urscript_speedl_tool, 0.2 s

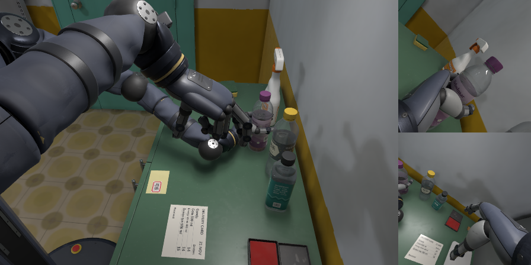R 14 315 366, 0 100 0, 99 0 -11, 96, tips 15 -12 123, 23 106 124, 6 106 125, -10 40 66, -21 39 60. L 222 538 683, 100 0 -2, -2 5 -100, 47, tips 16 -16 124, 21 -77 125, 4 -78 125, -12 -77 122, -28 -81 109. Camera 1506, -1 65 76, 100 2 0

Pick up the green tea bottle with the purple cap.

speedl(in_tool([0.000, 0.000, 0.000, 0.00, 0.00, 0.00]), a=5) # right
rq_move(0) # right
set_thumb([0.000, 0.000, 0.000]) # right
set_index([0.000, 0.000, 0.000]) # right
set_middle([0.000, 0.000, 0.000]) # right
set_ring([0.000, 0.000, 0.000]) # right
set_little([0.000, 0.000, 0.000]) # right
speedl(in_tool([0.000, 0.000, 0.000, 0.00, 0.00, 0.00]), a=5) # left
rq_move(209) # left
set_thumb([0.009, -0.055, -0.015]) # left
set_index([0.000, 0.037, -0.006]) # left
set_middle([0.000, 0.017, -0.001]) # left
set_ring([0.000, 0.000, 0.000]) # left
set_little([0.000, 0.000, 0.000]) # left
